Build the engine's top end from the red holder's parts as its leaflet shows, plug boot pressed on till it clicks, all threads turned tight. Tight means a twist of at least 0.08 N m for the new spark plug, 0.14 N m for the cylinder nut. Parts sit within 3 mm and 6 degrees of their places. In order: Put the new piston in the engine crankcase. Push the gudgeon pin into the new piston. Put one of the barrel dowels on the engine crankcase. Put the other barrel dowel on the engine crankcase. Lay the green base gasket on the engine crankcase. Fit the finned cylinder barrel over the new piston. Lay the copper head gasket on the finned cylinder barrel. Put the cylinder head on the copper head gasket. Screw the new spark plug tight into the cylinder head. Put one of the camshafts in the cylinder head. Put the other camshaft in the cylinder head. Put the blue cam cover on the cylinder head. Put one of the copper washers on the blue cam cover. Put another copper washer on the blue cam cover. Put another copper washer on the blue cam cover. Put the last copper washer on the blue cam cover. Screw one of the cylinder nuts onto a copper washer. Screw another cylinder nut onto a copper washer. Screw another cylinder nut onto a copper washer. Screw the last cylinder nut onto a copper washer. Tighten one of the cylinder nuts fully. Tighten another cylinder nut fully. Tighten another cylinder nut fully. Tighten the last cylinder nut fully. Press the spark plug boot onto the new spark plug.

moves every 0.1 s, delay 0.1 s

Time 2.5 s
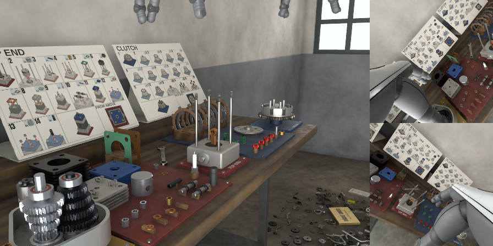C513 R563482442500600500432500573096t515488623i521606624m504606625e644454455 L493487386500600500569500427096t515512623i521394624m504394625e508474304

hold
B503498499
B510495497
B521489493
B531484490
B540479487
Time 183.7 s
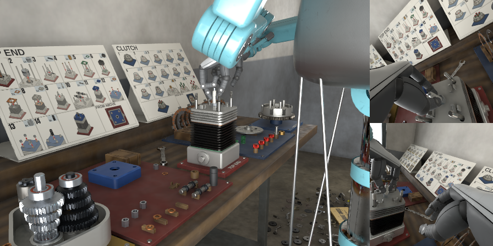C513 R531529524486586451402481495021t515529625i521565625m504565625e611476505 L518534483500600500599500485000t515463624i516444625m506456569e516495411

Lm500500497
L501500500500504500500
L501500500500509500500m500500497
L500499500500517500500
L500500500500526500500m500500497e477493484
L500500500500538500500
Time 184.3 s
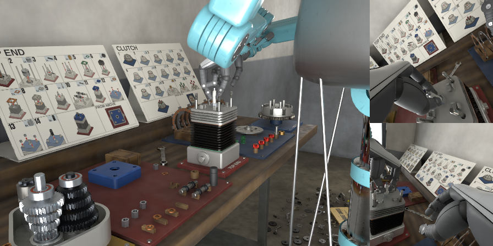C513 R531529524486586451402481495021t515529625i521565625m504565625e611476505 L518534483500600500594500467000t516463624i516443625m507456565e510494407

L500500500500548500500
L500500499500553499500m500499499e457475471
L500500499500554499500
L500500499500554499500
L501500499500554499500
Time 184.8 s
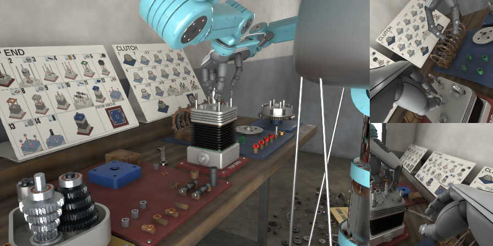C513 R531529524486586451402481495021t515529625i521565625m504565625e610476505 L517534483500600500531500405000t516462623i516443625m507455563e489481394

L501500499500549499500
L500500499500544499500e477463513
L500500499499541499500
L499500499499540500500
L499500500499539500500
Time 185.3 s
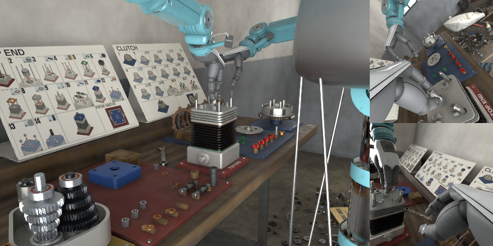C513 R531529524486586451402482495021t515529625i521565625m504565625e611476505 L517534482500600500448499415000t515462623i516443625m507455563e479464400

L499500500500541500500
L500500500500546499500t501488496i503515494
L500500500500550499500
L500500500500553500500
L500500500500554500500
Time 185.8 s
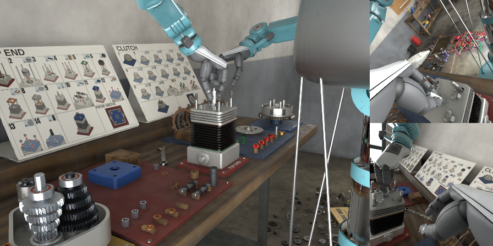C513 R531529524486586451402482495021t515529625i521565625m504565625e611476505 L517534483500600500402500481000t516462624i517443625m507455563e486465418

L500500500500555500500
L500500500500555501500e533490547
L500500500500554501500
L500500500500554501500e533489535
L500500500500554501500
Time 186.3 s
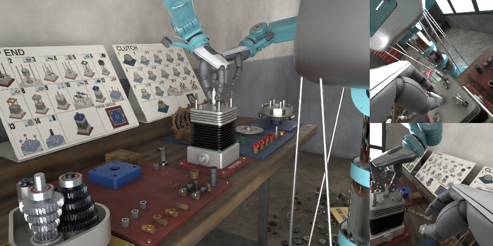C513 R531529524486586451402482495021t515529625i521565625m504565625e610476505 L517534483501600500432501573000t516463624i517444625m507455563e503461441

L499500501500544500500
L499500501500523500500
hold
L500500500
L500500500500500500500
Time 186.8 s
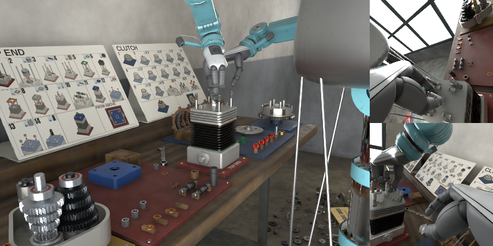C513 R531529524486586451402481495021t515529625i521565625m504565625e610476504 L517534483500600500477500597000t516463624i517444625m507455563e508459445

L500500500500499500500t500493497i501508497
L500500500500497500500t500499500i500501500
L500500500500493500500t500501500i500499500
L500500500500486500500t500501500i500498500
L500500500500475500500t500502500i500498500
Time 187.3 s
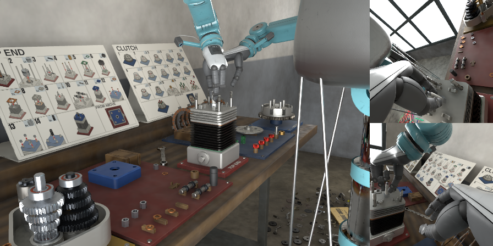C513 R531529524486586451402481495021t515529625i521565625m504565625e610476505 L517534483500600500466500594001t516465624i517442625m507455563e507460444

L500500500500462500500t500503500i500498500e481502485
L499501499500454500500i499497500
L499500499500450500500t500502500m500500502
L500500499500449500500t500502500i499498500m500500504
L500500500500450500500i499498500m500501504e468504458
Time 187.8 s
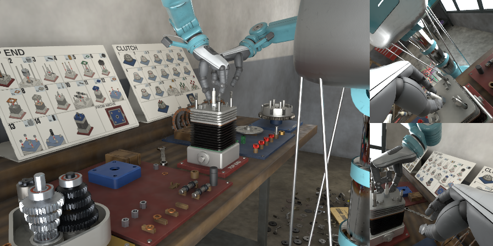C513 R531529524486586451402481495021t515529625i521565625m504565625e611476505 L517534483499600499408500538006t516468624i516438625m507455565e493463430

L500500500501450499500t500502500m500501507
L500500499501450499500m500500505
L500500499500450500500e478499457
L500500499500452500500m500500502
L501500499501455500500m499500502
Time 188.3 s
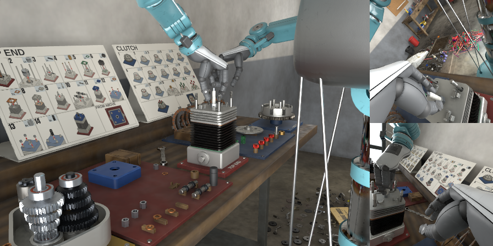C513 R531529524486586451402481495021t515529625i521565625m504565625e610476504 L517534483499600499414499449009t515470624i515437625m507456571e480463408

L502500499500458499500
L502499500500460499500m500500502e500513475
L502500500500460499500e510530473
L500501500500458500500
L499500501501455501500
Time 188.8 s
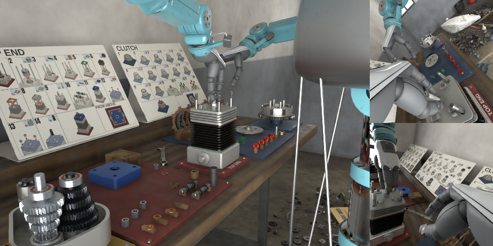C513 R531529524486586451402481495021t515529625i521565625m504565625e610476505 L518534482500600499473499404008t515470624i515436625m507456574e482471395

L499499501501452501500
L499500501500449500500
L500500501500448500500
L500500501500449501500
L500501501499449501500
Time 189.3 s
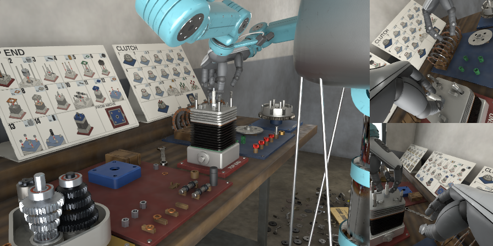C513 R531529524486586451402482495021t515529625i521565625m504565625e610476505 L517534483501600500560500420008t515470624i515436625m507456574e497488397

L501501500499449501500e541520532
L501501500499449501500
L501501500499457501500
L502501499498476501500
hold
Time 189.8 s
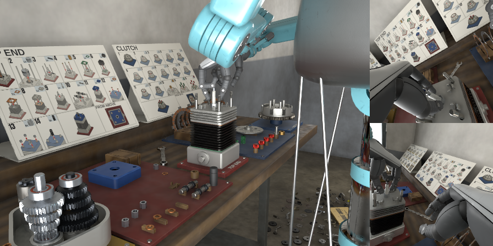C513 R531529524486586451402481495021t515529625i521565625m504565625e610475504 L518534483500600500599500485008t515470624i515437625m507456574e516495411

hold
L500500500
Lt500497500i501505500
L499500500t500496500
Li501505500
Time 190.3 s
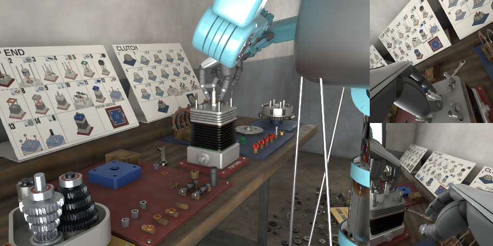C513 R531529524486586451402481495021t515529625i521565625m504565625e610475504 L518534483500600499599500485005t516468624i516440626m507456574e516495411

Lt499497500i500505500
Lt499497500i500505500
Lt500497500i500500499
L500500500500501500500t500496500i500499499
L500500500500505500500t501497499i501507498
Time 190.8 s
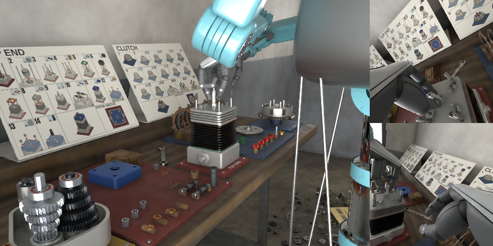C513 R531529524486586451402481495021t515529625i521565625m504565625e610475504 L517534483500600500599500485000t515464624i516441625m507456574e515495411

L500500500500511500500t501492497i502514496m500500498
L500500500500519499500t501490496i502516495m500500497
L500501500500529499500t501491497i502513496m500500497e474493481
L501500499501541500500m500500497
L501500499500548500500t501489497m500500497
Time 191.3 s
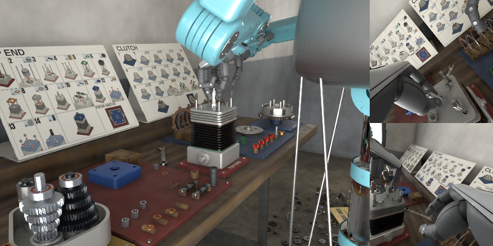C513 R531529524486586451402481495021t515529625i521565625m504565625e610476505 L517534483500600500582500443000t516464624i516444626m507456571e505492403

L500501499500551499500t500488496i502514495m500500497e460475473
L500501499500551499500t500487495i503516494m500500497
L500501499500551499500t500486495m500500497
L500501499500551499500i503517493m500500497
L500501498499550499500m500500497
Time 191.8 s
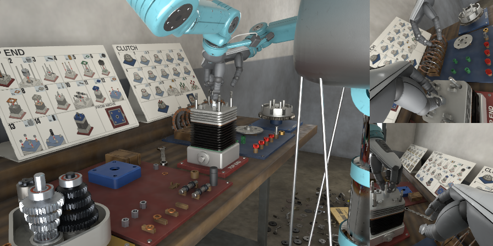C513 R531529524486586451402481495021t515529625i521565625m504565625e610476505 L517534483500600500501500400000t515463624i516444626m507456566e486477393

L500501498499548499500e476462515
L499501499500544499500m500499498
L498501499500541499500
L498501499499541500500
L498501500499543500500
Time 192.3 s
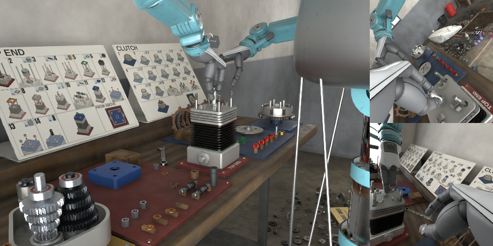C513 R531529524486586451402481495021t515529625i521565625m504565625e611476505 L517534482500600500428500431000t515463624i516444626m507455563e479464403

L498501500499545500500
L498501500500549500500
L498501500500551500500
L498501500499552500500
L498500500499544501500
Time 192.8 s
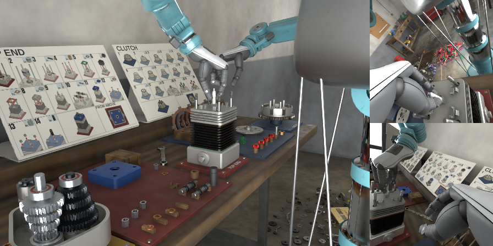C513 R531529524486586451402481495021t515529625i521565625m504565625e611476505 L517534483501600501401501514000t515463624i516444626m507455563e489465423

L499500500499524501500e515494524
hold
hold
hold
L499500500499498500500t501492497i502510496
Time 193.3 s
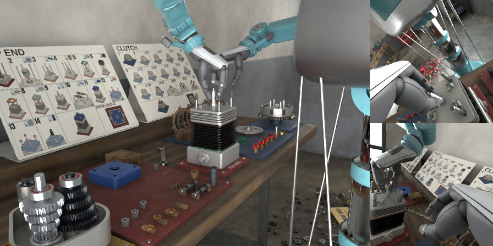C513 R531529524486586451402481495021t515529625i521565625m504565625e610475504 L517534483501600500406500534000t515463624i516444626m507455563e492463429

L499500500499495500500t500499500i500502500
L499500500500488500500t500501500i500499500
L499500499500480501500t500502500i500499500
L500501499500467501500t500502500i500499499
L500501500500456500500t501503500i500498500e477502460
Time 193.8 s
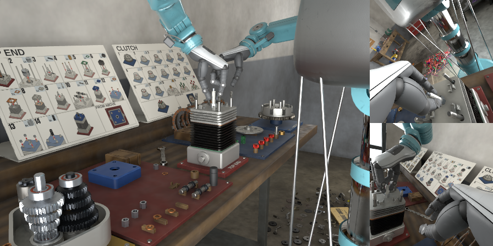C513 R531529524486586451402481495021t515529625i521565625m504565625e610475504 L517534483499600500400499504002t515465624i516441626m507455563e487465421

L500500500500450499500t500505500i499494499m500501503
L500499500500449499500t500503500i499494499
L500500499500452500500m500501507
L501500499500457500500t500501500i500499500m500500505
L503500500501459499500m499500504e502515473
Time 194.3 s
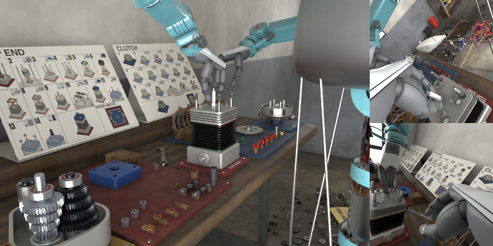C513 R531529524486586451402481495021t515529625i521565625m504565625e611476505 L517535482499600499434499425008t515469624i515435625m507456569e479464402

L503500500501457499500m499500502e515534470
L500500500500454500500i500501500m500500502
L499499501500451500500m500500502
L499500501500449501500m500500502
L499500501500448501500m500500502
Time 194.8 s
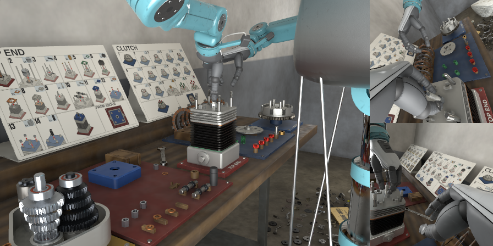C513 R531529524486586451402481495021t515529625i521565625m504565625e610475504 L517534482501600499513499401009t515470624i515436625m506456572e489481392

L499500501500448501500m500500502
L500500500500448501500
L500501500500454501500
L501501500499473501500
hold
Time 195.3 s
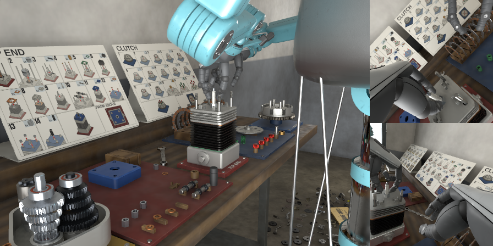C513 R531529524486586451402481495021t515529625i521565625m504565625e610475504 L517534483500600501580500440008t515470624i515436625m506456574e507494400

hold
hold
L500500500
L500501500t500503500i500498500
L500505500500498500500
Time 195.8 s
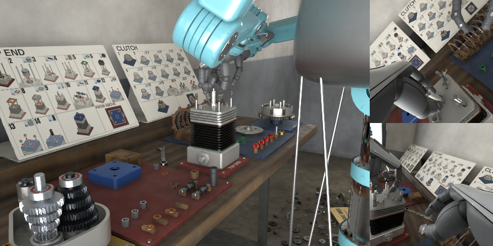C513 R531529524486586451402481495021t515529625i521565625m504565625e610475504 L517534483500600500581500441009t515470624i515436625m506456574e507494401

L500508499500497500500i500498500
L500509500500498500500
L500509500
hold
hold
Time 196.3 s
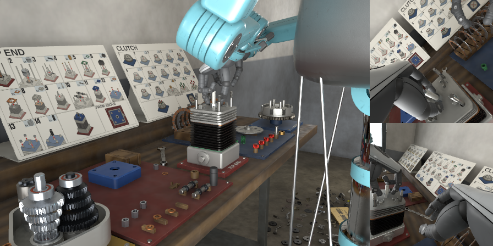C513 R531529524486586451402481495021t515529625i521565625m504565625e610475504 L517538483500600500582500443012t515472624i516434625m506456573e509495401

hold
Lt501497500i500503500
Li500504500
Lt500496500i500504500
Li500504500
Lt500497500i500504500
Li500505500
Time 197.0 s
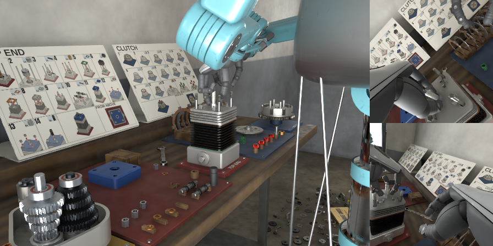C513 R531529524486586451402481495021t515529625i521565625m504565625e610475504 L517538483500600500582500443006t515468624i516439625m506456573e509495401

Lt500497501i500499500
Lt500499501i500499500
Lt500495499i501508498m500500501
Lt501487495i503518494m500500498
Lt502479491i504525490m500500497
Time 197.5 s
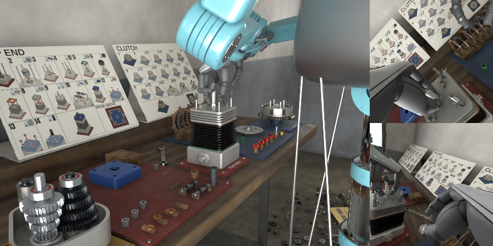C513 R531529524486586451402481495021t515529625i521565625m504565625e610475504 L517538483500600500582500443003t515466625i516440626m506456573e509495401

Lm500500497
Lm500500497
Lt504487496i498515494m500500497
L501504499499500499500t506486495m500500497
Lt508484495i498514494m500500497
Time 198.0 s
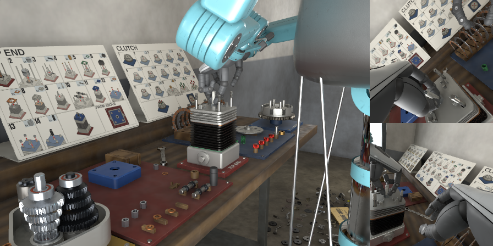C513 R531529524486586451402481495021t515529625i521565625m504565625e610475505 L517537483500600501582501443000t512464623i520446624m506456569e509495401

Lt508482494i501515494m500500497
Lt506481493i502516493m500500497
L501505498498502500500t505479492i502517493
L501505499499509500500t505478491i502519492m500499498
L501505498499516500500
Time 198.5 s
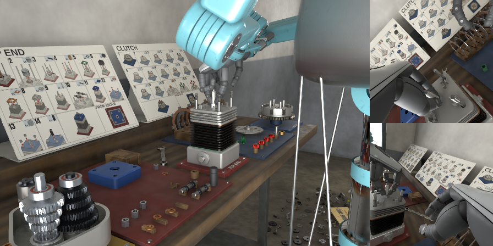C513 R531529524486586451402481495021t515529625i521565625m504565625e610475504 L517537483500600501581501441000t515464624i516446625m506456565e507494400

L501505498499519499500
L501505498499517499500e484492492
L502505498499510500500
hold
L502505499498501499500t506477491i501519491m500500499
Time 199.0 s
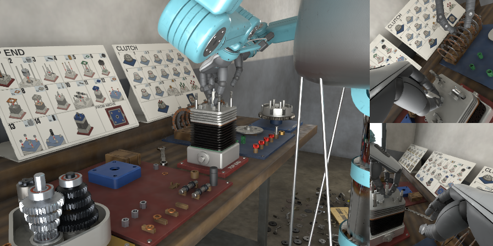C513 R531529524486586451402481495021t515529625i521565625m504565625e610476505 L517537483499600501564501423000t515464624i519446625m506455564e502492396

hold
L501505498
L500505497499502500500t507477490i503518492
L500505497499507500500
L501505498499512499500
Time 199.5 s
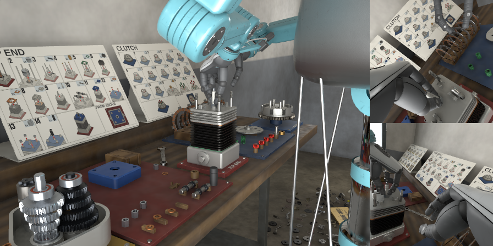C513 R531529524486586451402481495021t515529625i521565625m504565625e610476505 L517537483499600501562501422000t516464624i519447625m506455563e500491396

L502505499499514499500i499519490
L502505499499514499500
L502505499499515500500
L500505497499513500500t509478491i501518492
hold
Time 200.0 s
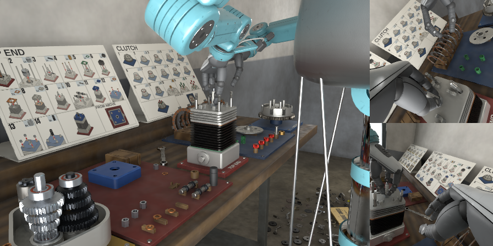C513 R531529524486586451402481495021t515529625i521565625m504565625e611476505 L517537483500600501540501408000t515464624i518446624m506455563e495487393

L499505497498502500500
hold
hold
L500500500500500500500t499482492
hold
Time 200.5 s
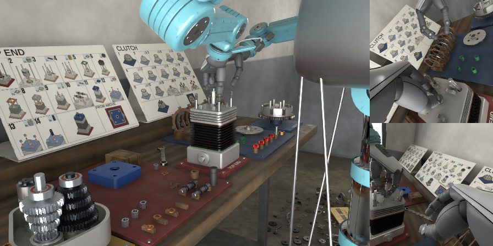C513 R531529524486586451402481495021t515529625i521565625m504565625e610476505 L517537483500600501537501407000t522461623i516446625m506455563e495487393

hold
hold
L500500500
Lt498481492
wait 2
L499503498500498500500t498484493i503516493
L499505497499495500500t499493498i501507498
L499505497498489500500t501500500i500499500
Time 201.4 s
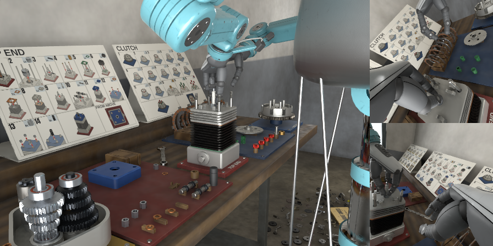C513 R531529524486586451402481495021t515529625i521565625m504565625e610476505 L517537483500600501540501408000t521461623i516446625m506455563e496488393

L499506497499481500500t501501500i500499500
L499506497499471500500t500502500i500498500
L499505497499463500500t499503500i499497500
L500505497499459500500t499505500i499493500m500500501e533516522
L500505498499459500500t495511501i498487501m500500502
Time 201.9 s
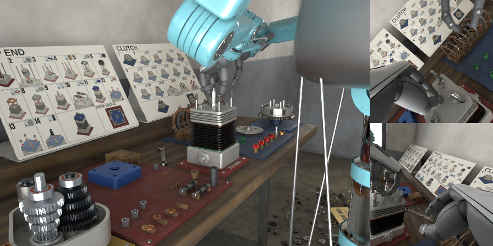C513 R531529524486586451402481495021t515529625i521565625m504565625e610476505 L517537483500600501582500442000t522464623i516445624m506455563e508495401

L500505498499459500500t494511501i498485501m500501508
L501504499499462500500t494508501i498487501m500501507
L501500500499476500500t497502500i500498500m500501510
L501500500500491500500i500502500m500499505
Li501504500m500500504
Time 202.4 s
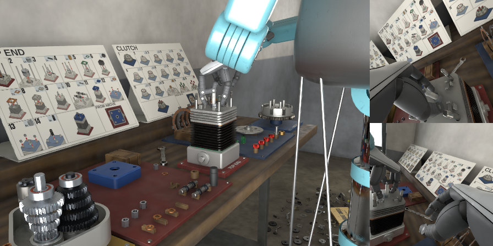C513 R531529524486586451402481495021t515529625i521565625m504565625e610476505 L517538482501600500600499490015t516474624i515431625m507457571e521498410

Lm499499505
L500501501499502500500m499500505
L501500501500509500500
L500500501500517500500m500500502
L500500500500520500500e481497487
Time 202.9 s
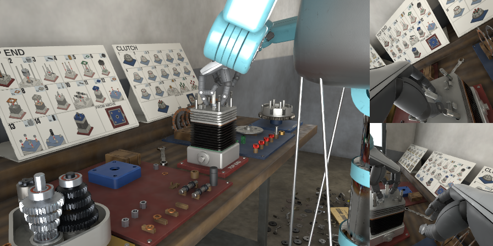C513 R531529524486586451402481495021t515529625i521565625m504565625e610476505 L517538482500600500597500478014t516473624i516433625m506456577e519498408

L500500500500519500500
L500500501500512500500m500501499
L500500501500505500500
L500500500
Lm501500499
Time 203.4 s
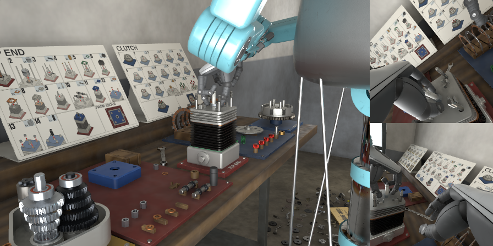C513 R531529524486586451402481495021t515529625i521565625m504565625e611476505 L517538482500600500591500460013t516473624i516434625m506457576e513497404

Lt499499500i499501500m500500498
Lt499497500i499504500
Lt500496500i500504500
Li500504500m500500499
Lt500497500i500505500
Lt500497500i500504500
hold
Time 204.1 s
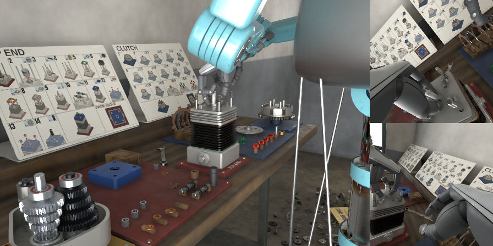C513 R531529524486586451402482495021t515529625i521565625m504565625e611476505 L517538482500600500592500460006t515469624i515439626m506456575e514497404

Lt500497501i500499500
Lt500495499i501507498m500500499
Lt502481493i504521492m500500497
Lt504469485i507533483
Lt504468484i507533482m500500497
Lt502476490i504526488m500500497
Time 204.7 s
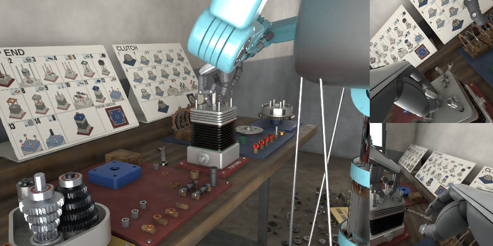C513 R531529524486586451402482495021t515529625i521565625m504565625e611476505 L517538482500600500592500460002t515465624i516441625m506456572e514497404

Li505525489m500500497
Lm500500497
Lm500500497
hold
Lt503476490m500500497
Lt502479491i504523490m500500497
L500500500500505500500t502486495i503516494m500500497
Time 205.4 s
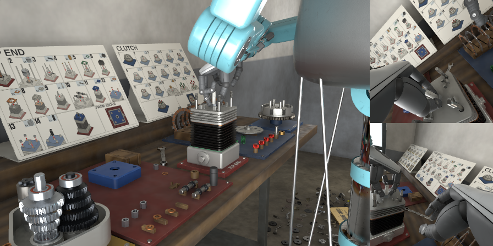C513 R531529524486586451402481495021t515529625i521565625m504565625e611476505 L517538483500600500592500460003t515466624i516441625m506455567e514497404

L500500500500510500500m500500497
L500499500500511500500m500500497
L500500500500511500500m500499498
L501500500500507500500
hold
